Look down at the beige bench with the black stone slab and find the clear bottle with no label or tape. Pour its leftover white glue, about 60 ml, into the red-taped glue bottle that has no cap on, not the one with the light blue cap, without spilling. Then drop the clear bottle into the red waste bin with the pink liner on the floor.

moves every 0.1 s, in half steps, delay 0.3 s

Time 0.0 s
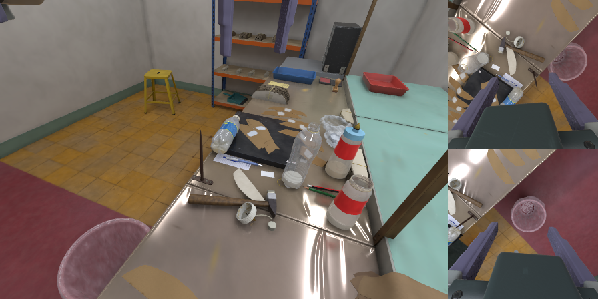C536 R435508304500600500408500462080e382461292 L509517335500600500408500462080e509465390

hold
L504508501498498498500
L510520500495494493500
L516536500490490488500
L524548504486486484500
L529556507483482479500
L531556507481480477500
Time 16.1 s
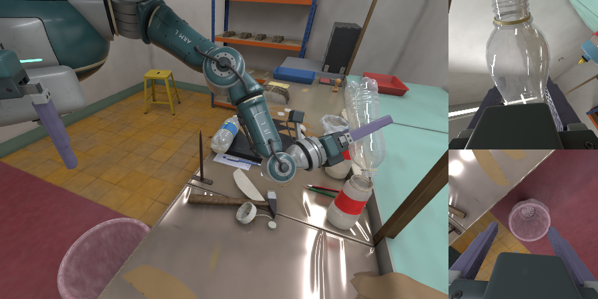C536 R435551304500600500408500462080e382505292 L582552349590472532495567574056e499532361

hold
hold
hold
hold
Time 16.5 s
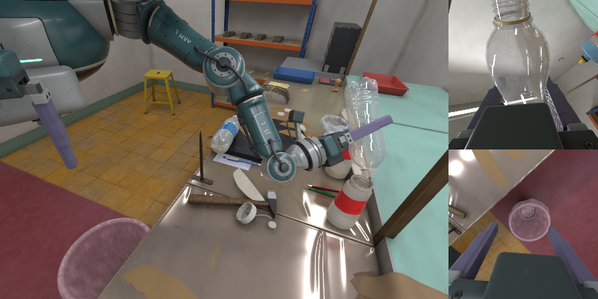C536 R435551304500600500408500462080e382505292 L582552349590472532495567574056e499532361

hold
hold
hold
hold
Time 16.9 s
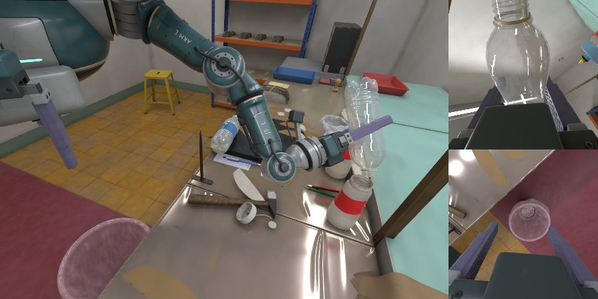C536 R435551304500600500408500462080e382505292 L582552349590472532495567574056e499532361

hold
hold
hold
hold
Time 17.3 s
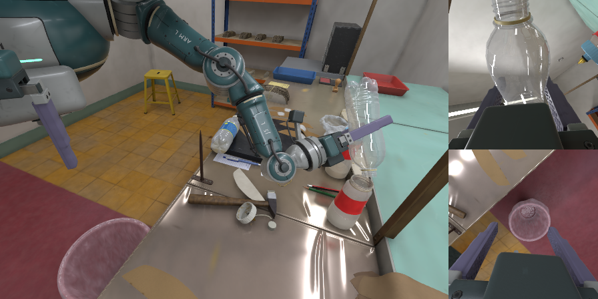C536 R435551304500600500408500462080e382505292 L582552349590472532495567574056e499532361

hold
hold
hold
hold
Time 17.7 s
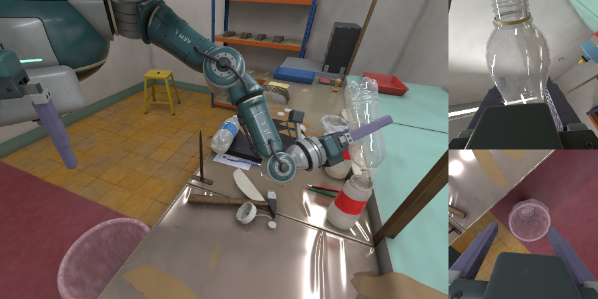C536 R435551304500600500408500462080e382505292 L582552349590472532495567574056e499532361

hold
hold
hold
hold
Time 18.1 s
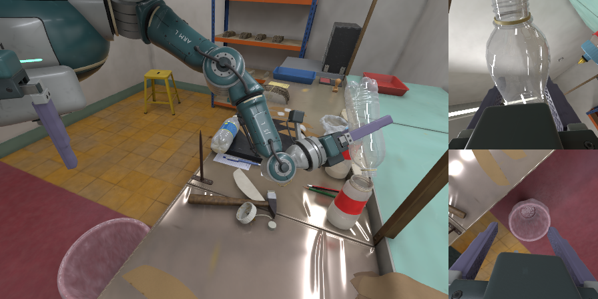C536 R435551304500600500408500462080e382505292 L582552349590472532495567574056e499532361

hold
hold
hold
hold
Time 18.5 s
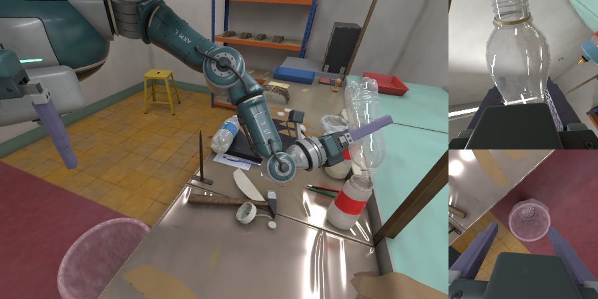C536 R435551304500600500408500462080e382505292 L582552349590472532495567574056e499532361

hold
hold
hold
hold
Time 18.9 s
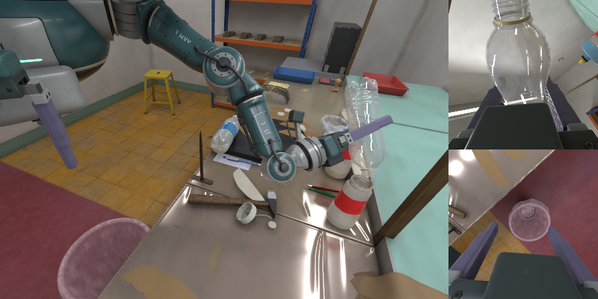C536 R435551304500600500408500462080e382505292 L582552349590472532495567574056e499532361

hold
hold
hold
hold
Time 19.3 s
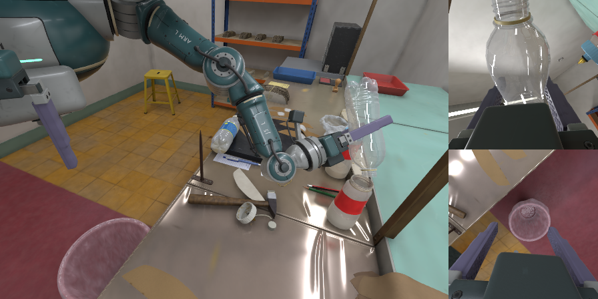C536 R435551304500600500408500462080e382505292 L582552349590472532495567574056e499532361

hold
hold
hold
hold
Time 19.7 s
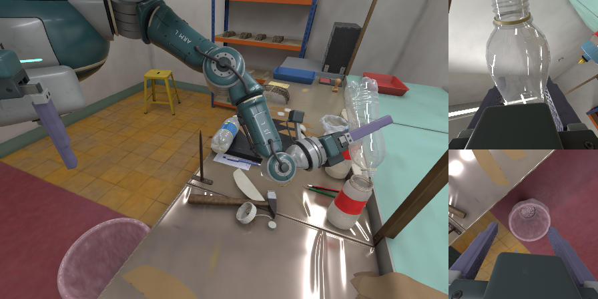C536 R435551304500600500408500462080e382505292 L582552349590472532495567574056e499532361

hold
hold
hold
hold
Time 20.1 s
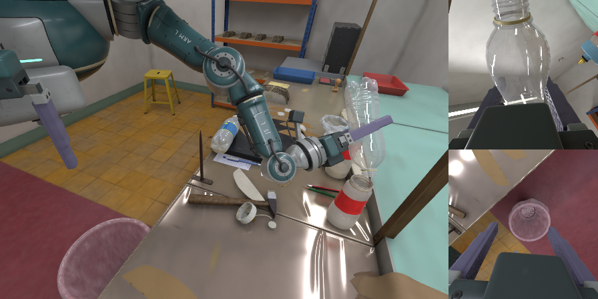C536 R435551304500600500408500462080e382505292 L582552349590472532495567574056e499532361

hold
hold
hold
hold
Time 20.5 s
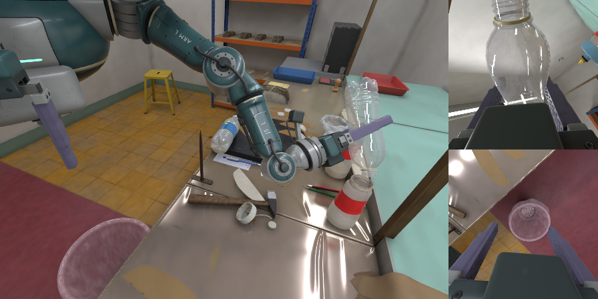C536 R435551304500600500408500462080e382505292 L582552349590472532495567574056e499532361

hold
hold
hold
hold
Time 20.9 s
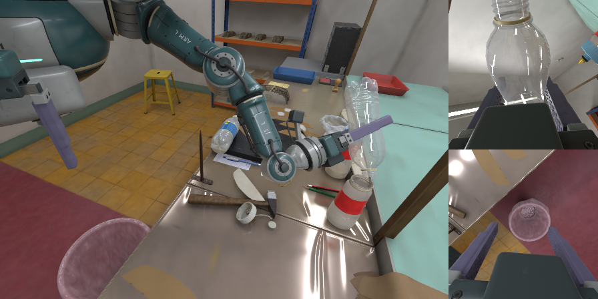C536 R435551304500600500408500462080e382505292 L582552349590472532495567574056e499532361

hold
hold
hold
hold
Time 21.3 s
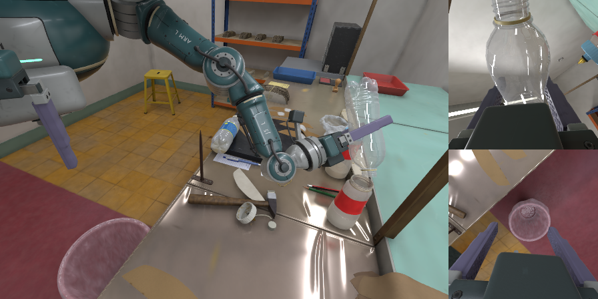C536 R435551304500600500408500462080e382505292 L582552349590472532495567574056e499532361

hold
hold
hold
hold
